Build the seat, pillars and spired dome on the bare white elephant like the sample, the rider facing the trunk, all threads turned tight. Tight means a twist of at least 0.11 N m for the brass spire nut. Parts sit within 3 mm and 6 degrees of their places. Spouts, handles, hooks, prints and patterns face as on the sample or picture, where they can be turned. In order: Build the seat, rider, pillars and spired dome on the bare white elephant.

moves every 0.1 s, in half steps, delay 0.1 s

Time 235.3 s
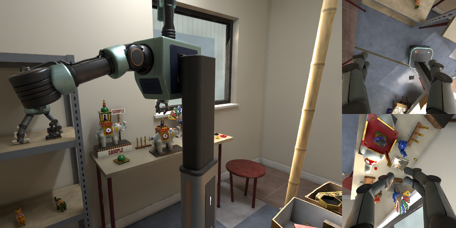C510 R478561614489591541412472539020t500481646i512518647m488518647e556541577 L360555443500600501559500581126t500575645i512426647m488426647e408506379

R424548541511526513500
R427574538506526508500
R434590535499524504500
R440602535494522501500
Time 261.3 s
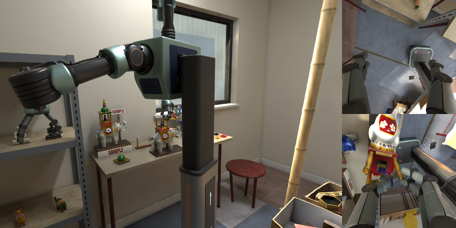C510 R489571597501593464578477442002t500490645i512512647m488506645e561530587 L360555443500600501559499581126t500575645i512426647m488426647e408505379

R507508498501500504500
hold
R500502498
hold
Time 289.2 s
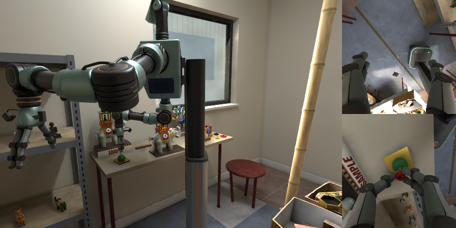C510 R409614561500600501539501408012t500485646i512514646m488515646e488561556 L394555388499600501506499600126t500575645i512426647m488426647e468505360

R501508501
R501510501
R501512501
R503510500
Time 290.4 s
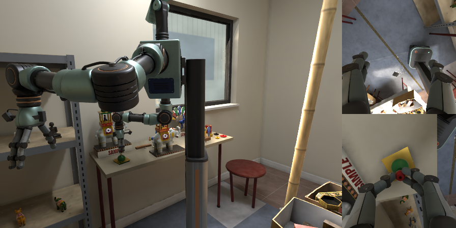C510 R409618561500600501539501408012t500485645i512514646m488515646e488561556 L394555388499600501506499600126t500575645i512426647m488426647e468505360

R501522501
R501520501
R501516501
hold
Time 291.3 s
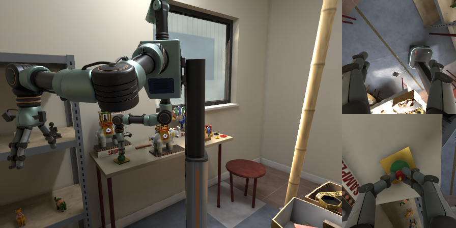C510 R409623561500600501539501408012t500485645i512514646m488515646e488561556 L394555388499600501506499600126t500575645i512426647m488426647e468505360

Rt500497500i500503500m500503500
Rt500497500i500505500m500504500
Rt500495500i500506500m500505500
Rm500503500
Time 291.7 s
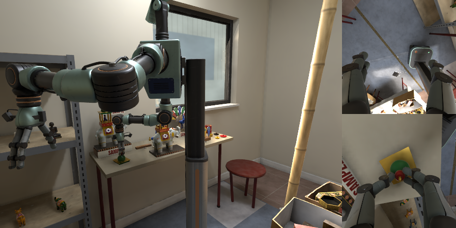C510 R409623561500600501539501408018t500482645i512517647m488518646e488561556 L394555388499600501506499600126t500575645i512426647m488426647e468505360

Rm500502500
hold
hold
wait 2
R501480501t500498500i500502500m500502500
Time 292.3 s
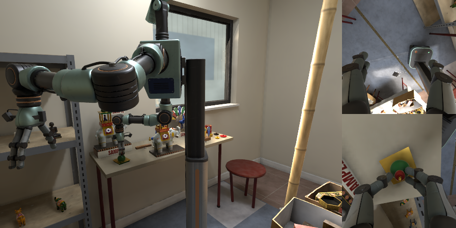C510 R409623561500600501539501408026t500478645i512521647m488521646e488561556 L394555388499600501506499600126t500575645i512426647m488426647e468505360

R504458504
R508446517503506503500
R515452536506514506500
R523468561510524510500
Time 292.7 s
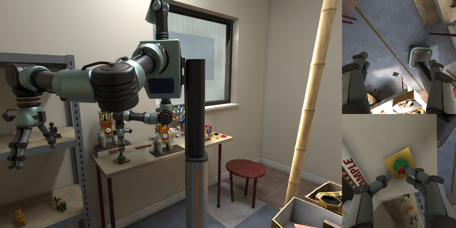C510 R410615563499600502536502407030t500476645i512523647m488523646e489561557 L394555388499600501506499600126t500575645i512426647m488426647e468505360

R530482585512532513500
R536496604514538514500
R540502614514544517500
R540504617511546520500
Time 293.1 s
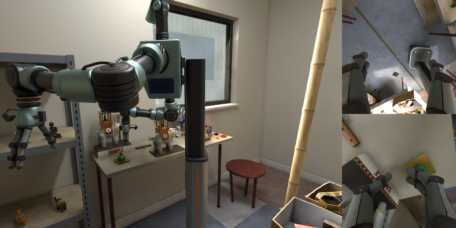C510 R414611578492599511517512402030t500476645i512523647m488523646e498558572 L394555388499600501506499600126t500575645i512426647m488426647e468505360

R538504614508544520500
R538504614505542517500
R540506617504544516500
R540504617501544516500
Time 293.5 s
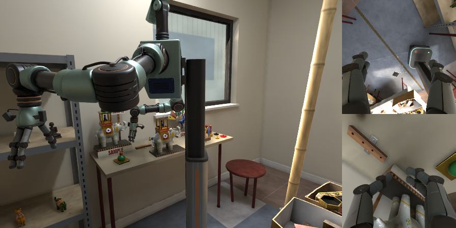C510 R422611602485597521484518403030t500476645i512523647m488523646e509545598 L394555388499600501506499600126t500575645i512426647m488426647e468506360

R539504615498544516500
R539504618497544514500
R537504617496544513500
R539504615493544510500
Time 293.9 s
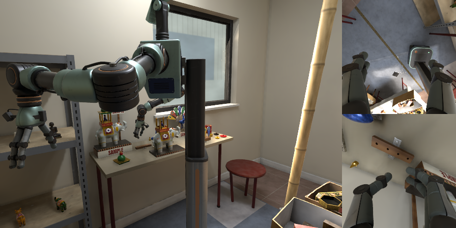C510 R430612626482595525454515413030t500476645i512523647m488523646e511522619 L394555388499600501506499600126t500575645i512426647m488426647e468506360

R537506617491544508500
R536510615490542507500
R536516618490544507500
R536524615490542504500
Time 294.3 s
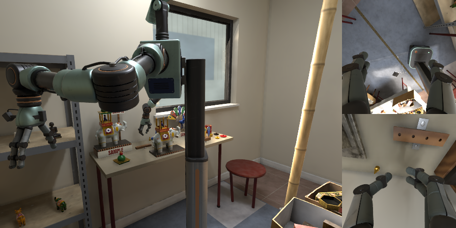C510 R438613653484596525426505433030t500476645i512523647m488523646e505504629 L394555388499600501506499600126t500575645i512426647m488426647e468506360

R535530611490542501500
R532532594489536500500
R524528571490528498500
R515526544494518497500
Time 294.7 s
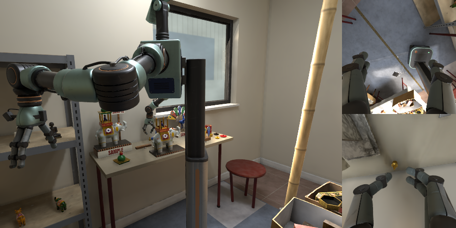C510 R445619674490597520410500455030t500476645i512523647m488523646e504514626 L394555388499600501506500600126t500575645i512426647m488426647e468506360

R507524519499508499500
R504516504
hold
R503502500
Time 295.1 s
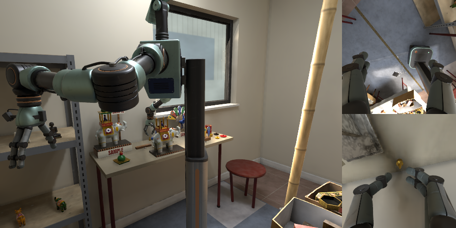C510 R446622678492598519408500461030t500476645i512523647m488523646e500522622 L394555388499600501506499600126t500575645i512426647m488426647e468506360

hold
hold
hold
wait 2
R500502497
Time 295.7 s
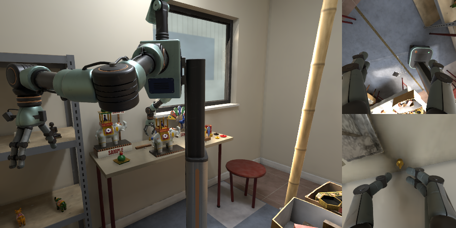C510 R446622678492598519408500461030t500476645i512523647m488523646e500522622 L394555388499600501506499600126t500575645i512426647m488426647e468506360

hold
hold
hold
R501518496
R503536494500502500500
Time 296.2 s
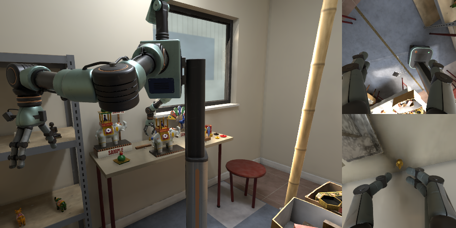C510 R446622678492598519408500461030t500476645i512523647m488523646e500522622 L394555388499600501506500600126t500575645i512426647m488426647e468506360

R503550494
R501552499
R501546499
R501530499
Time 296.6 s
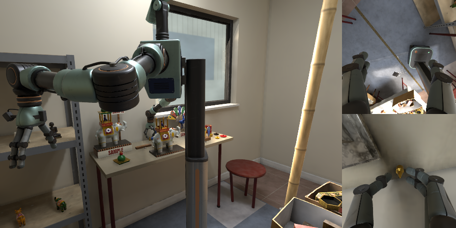C510 R446631677492598519408500461030t500476645i512523647m488523646e495530617 L394555388499600501506499600126t500575645i512426647m488426647e468506360

R501516499500500500500
hold
hold
hold
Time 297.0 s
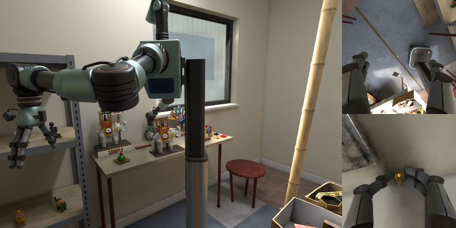C510 R446635676492598519408500461030t500476645i512523647m488523646e492532615 L394555388499600501506499600126t500575645i512426647m488426647e468506360

Rt500504500i500496500m500496500
Rt500505500i500495500m500495500
Rt500505500i500495500
Rt500505500i500495500m500495500
Rt500505500i500495500m500495500
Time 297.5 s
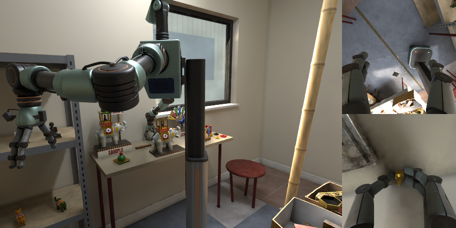C510 R446635676492598519408500461021t500480645i512519647m488519646e492532615 L394555388499600501506499600126t500575645i512426647m488426647e468506360

Rt500505500i500495500m500495500
R501502501t500502500i500495500m500495500
Rt500499500i500495500m500500499
Rt500506498i500497499m500495498
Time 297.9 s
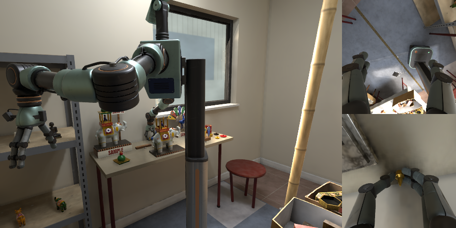C510 R446635676492598519408500461013t500484646i512514647m488516647e492532615 L394555388499600501506499600126t500575645i512426647m488426647e468506360

Rt500513495i500493497m500491497
Rt500515494i500492496m500489496
Rt500510496i500495498m500490497
Rt500510496i500494498m500489496
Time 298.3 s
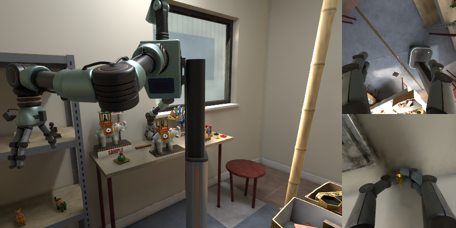C510 R446635677492598519408500461009t500487645i512510646m488515647e492532615 L394555388499600501506499600126t500575645i512426647m488426647e468506360

hold
hold
R501484499
R500468497500498500500
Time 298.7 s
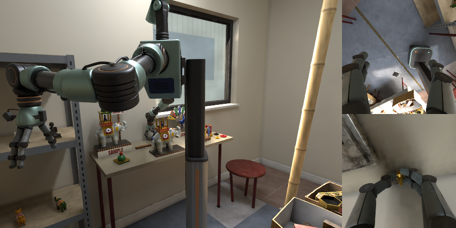C510 R446635677492598519408500461009t500487645i512510646m488515647e492532615 L394555388499600501506499600126t500575645i512426647m488426647e468506360

R495466477499492499500
R487474452499484499500
R477478425499476499500
R471476403497468497500
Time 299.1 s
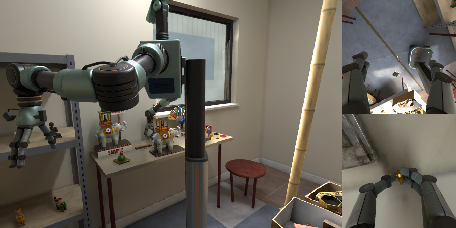C510 R445629672492598518410501456009t500487645i512510646m488515647e499527619 L394555388499600500506500600126t500575645i512426647m488426647e468506360

R465474389496464499500
R465476386496464499500t500511496m500488496
R465476386496462499500t500512495i500493497m500486495
R467476388496462499500t500511496i500494498m500488496
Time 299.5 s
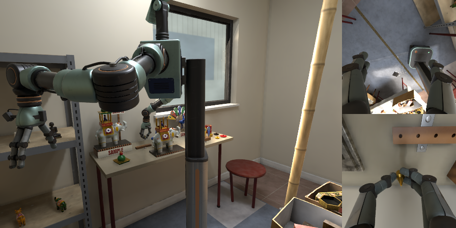C510 R438623651489598515423501437009t500487645i512510646m488515647e506522621 L394555388499600501506499600126t500575645i512426647m488426647e468506360

R465474386497464500500t500512495i500493497m500487495
R464476385497464500500t500511496i500495498m500488496
R465478389497464500500t500510496
R464480388499462501500
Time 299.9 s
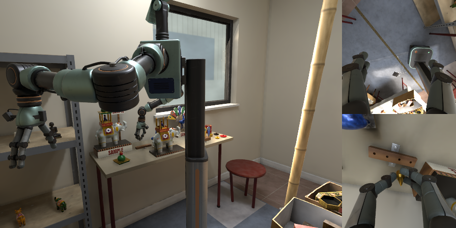C510 R431618628487599510442501419009t500487645i512510646m488515647e508524619 L394555388499600501506500600126t500575645i512426647m488426647e468506360

R465484386499462501500
R464486385499462501500
R465488386499462501500
R465490383500462503500
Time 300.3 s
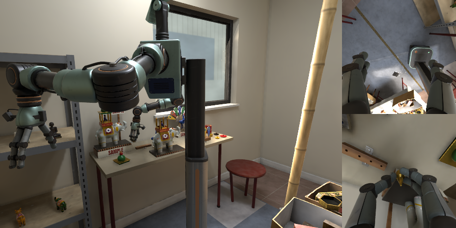C510 R423614605484599505465500406009t500487645i512510646m488515647e509537608 L394555388499600501506500600126t500575645i512426647m488426647e468506360

R465490386500462503500
R464490385500462503500
R467490390500464503500
R469494396500466503500
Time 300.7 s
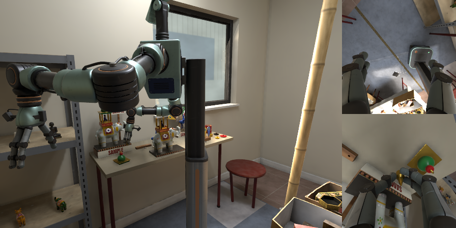C510 R415612581482598501492499400009t500487645i512510646m488515647e506553584 L394555388499600501506500600126t500575645i512426647m488426647e468506360

R475498416500472503500
R483504442500480503500
R493516470500490503500
R499524490
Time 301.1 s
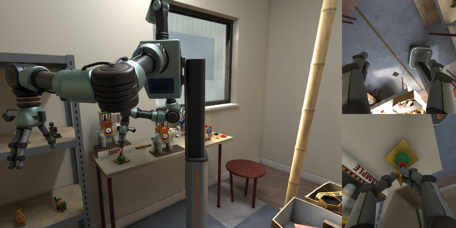C510 R410611563480598497512500401009t500487645i512510646m488515647e501560562 L394555388499600501506499600126t500575645i512426647m488426647e468506360

R503518500
hold
hold
R501502501
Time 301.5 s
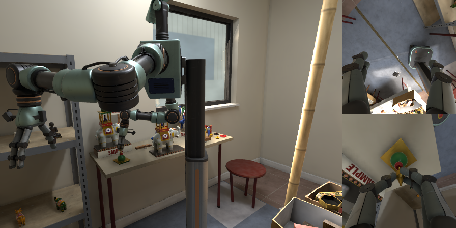C510 R409614561479598497513500401009t500487645i512510646m488515647e501560559 L394555388499600501506499600126t500575645i512426647m488426647e468506360

hold
Ri500496498m500488495
hold
hold
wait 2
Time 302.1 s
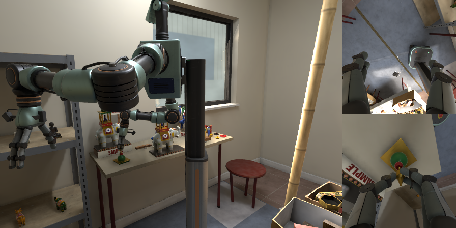C510 R409614561479598497513500401009t500487645i512510646m488515647e501560560 L394555388499600501506499600126t500575645i512426647m488426647e468506360

R503502503
hold
R503502503
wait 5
R503506503496500499500
R504508504492500500500
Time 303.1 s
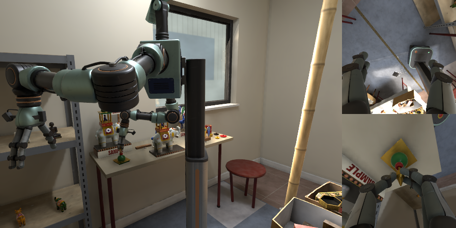C510 R409614561479598497513500401009t500487645i512510646m488515647e501560560 L394555388499600501506499600126t500575645i512426647m488426647e468506360

R504508504i500497499
R503508503
R503510500
R501510499
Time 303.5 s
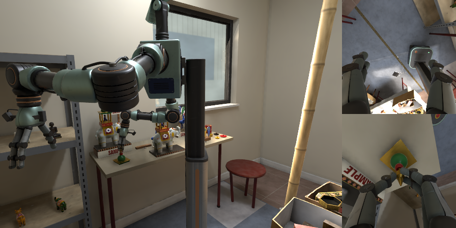C510 R410615562480598494513496401009t500487645i512510646m488515647e501559563 L394555388499600501506499600126t500575645i512426647m488426647e468506360

R503512500
R501514501
hold
hold
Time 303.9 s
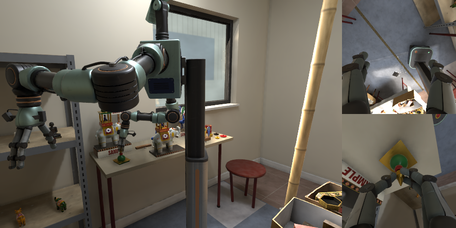C510 R410617561480598494513496401009t500487645i512510646m488515647e501560562 L394555388499600501506499600126t500575645i512426647m488426647e468506360

Rt500511495i500496499m500487495
Rt500510496
Rt500508497i500497499m500490496
Rt500503499i500499500m500497499
R501504501t500499500i500501500m500501500
Rt500498500i500502500m500502500
Rt500497500i500504500m500503500
Rt500496500i500505500m500504500
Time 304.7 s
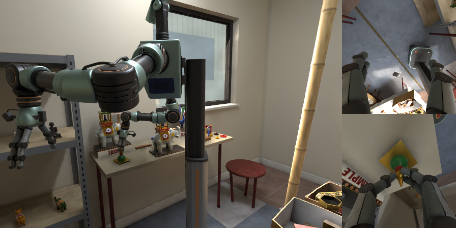C510 R410618561480598494513496401013t500485645i512512646m488517647e501560562 L394555388499600501506499600126t500575645i512426647m488426647e468506360

Rt500495500i500508500m500504500
Ri500506500m500501500
hold
hold
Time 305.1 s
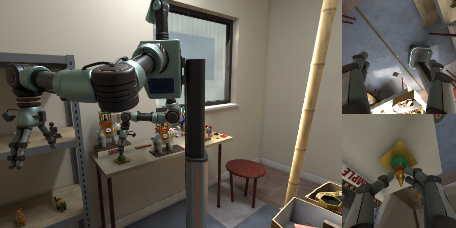C510 R410618561480598494513496401023t500480645i512519646m488521647e501560562 L394555388499600501506499600126t500575645i512426647m488426647e468506360

R501502501499500499500
R501502501502500493500
R499500501505500485500
R497500500507500482500
R497502500506500480500
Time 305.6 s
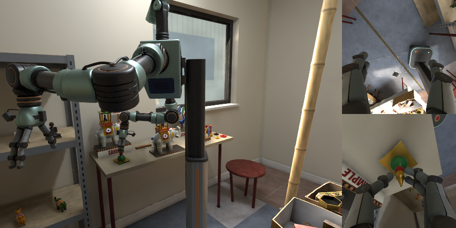C510 R410618562485599495513497401024t500479645i512520646m488520647e498560561 L394555388499600501506499600126t500575645i512426647m488426647e468506360

R497504500506500480500
R496502501506500483500
R500500500503500489500
hold
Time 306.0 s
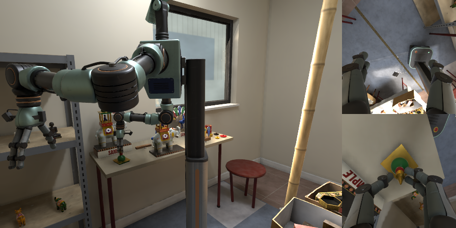C510 R409618561498600499513500401024t500479645i512520646m488520647e490561557 L394555388499600501506499600126t500575645i512426647m488426647e468505360

R503502503
hold
Rt500504500i500497501m500495500
Rt500505500i500496500m500494499
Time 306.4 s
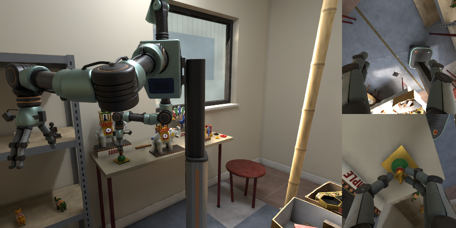C510 R409618561500600500513500401024t500479645i512520646m488520647e489561557 L394555388499600501506499600126t500575645i512426647m488426647e468505360

Rt500505500i500495500m500494500
Rt500505500i500495500m500494500
Rt500505500i500495500m500500499
Rt500501500i500495500m500501499
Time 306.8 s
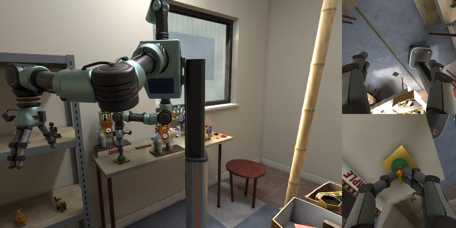C510 R409618561500600500513500401013t500485646i512515647m488515647e488561557 L394555388499600501506499600126t500575645i512426647m488426647e468505360

Rt500503498i500498499m500495498
Rt500509496i500494497m500489497
Rt500512495i500492497m500487497
R501504501i500493497m500489497
R501506501500508500500
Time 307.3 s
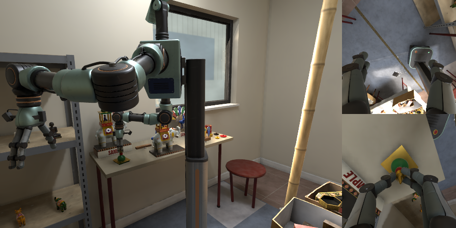C510 R409618561500600500513500401010t500486645i512512646m488514647e489561557 L394555388499600501506499600126t500575645i512426647m488426647e468505360

R503506500500546500500
R504506501500590500500t500513494i500493497m500489495
R504506501500614500500t500514494i500492497m500488495
R504506499500622500500t500516493i500491497m500487495
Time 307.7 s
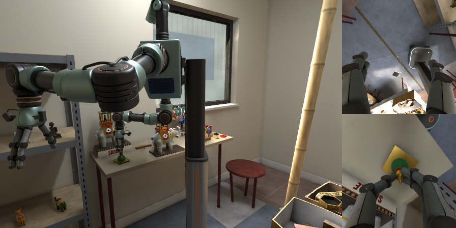C510 R409618561500600500472500404009t500487645i512512646m488514647e489561557 L394555388499600501506499600126t500575645i512426647m488426647e468506360

R504504499500620500500i500491496
R504504499500622500500
R501506499500624500500
R501506499500622500500
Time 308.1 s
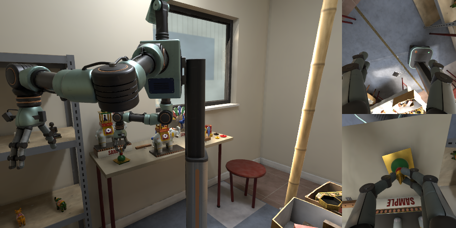C510 R410618561500600500415500448009t500487645i512512646m488514647e489561556 L394555388499600501506499600126t500575645i512426647m488426647e468506360

R501504499500622500500
R501504499500622500500
R500504500499620501500
R500504500499622501500
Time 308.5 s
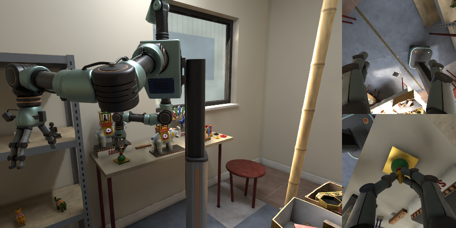C510 R410618560500600500408500540009t500487645i512512646m488514647e489561555 L394555388499600501506499600126t500575645i512426647m488426647e468506360

R500504500500620500500
R500504500500622500500
R500504500500620500500
R500504503499620501500
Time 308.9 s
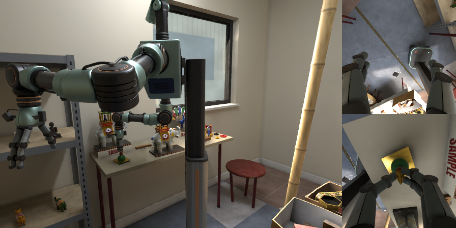C510 R409618560500600501468499595009t500487645i512512646m488514647e489561555 L394555388499600501506499600126t500575645i512426647m488426647e468506360

R500504503499620501500
R500504503500620500500
R500506503500620500500
R501506504500622500500
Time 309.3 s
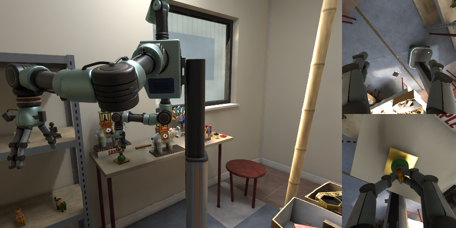C510 R408618560500600500540500592009t500487645i512512646m488514647e488561555 L394555388499600501506499600126t500575645i512426647m488426647e468505360

R501504504499622501500
R503504503500612500500
R503504503500574500500
R503504500500530500500
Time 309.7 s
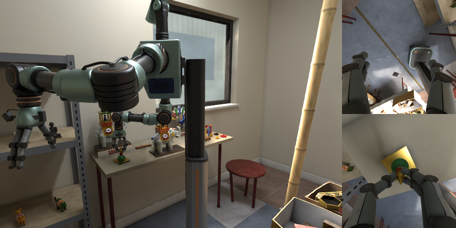C510 R408618561500600501597500525009t500487645i512512646m488514647e488561556 L394555388499600501506499600126t500575645i512426647m488426647e468505360

hold
hold
R501502501t500511495i500493498m500489496
R501498501t500504499i500498500m500496499
Rt500499500i500501500m500501500
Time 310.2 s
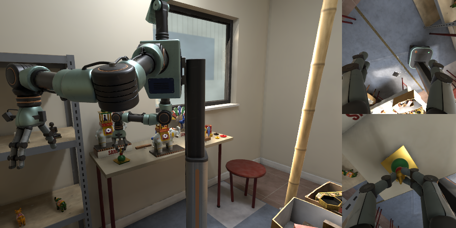C510 R408618561500600501598500518009t500487645i512512646m488514647e488561556 L394555388499600501506499600126t500575645i512426647m488426647e468505360

Rt500498500i500502500m500502500
Rt500497499i500503499m500503499
Rt500496500i500504500m500504500
Rt500494500i500507500m500506500
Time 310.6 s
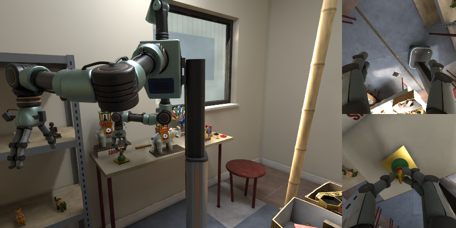C510 R408618561500600500598500519014t500484645i512515646m488516647e488561556 L394555388499600501506499600126t500575645i512426647m488426647e468505360

Rt500495500m500504500
hold
R501502501500488500500t500498500
R503502500500448500500
